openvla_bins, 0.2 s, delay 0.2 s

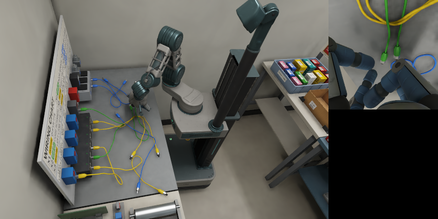R -168 -36 1348, -19 25 95, -81 -59 -1, 43, tips 0 -31 128, -24 0 98, 0 31 157, -31 0 157. Base. Camera 1916, 10 -63 -77

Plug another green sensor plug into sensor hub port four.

127 128 131 127 131 132 68 128 128 128 128 128 128 128 128 128 128 128 128 128 128 128
